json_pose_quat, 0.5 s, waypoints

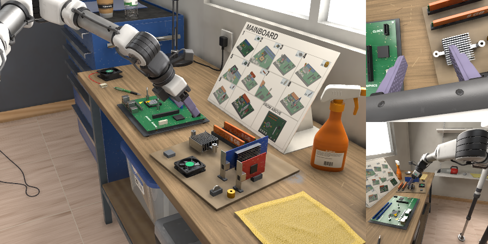R 746 35 912, 55 6 -83, 11 -99 0, 68. Base. Camera 284 -861 1363, 40 80 -44, 89 -45 -1
{"arm": {"position": [0.746, 0.035, 0.912], "rotation": [0.015, -0.955, -0.053, -0.291], "gripper": 0.068}, "base": [0.000, 0.000, 0.000]}

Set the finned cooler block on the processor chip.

{"arm": {"position": [0.745, -0.029, 0.866], "rotation": [0.020, -0.950, -0.063, -0.304]}}
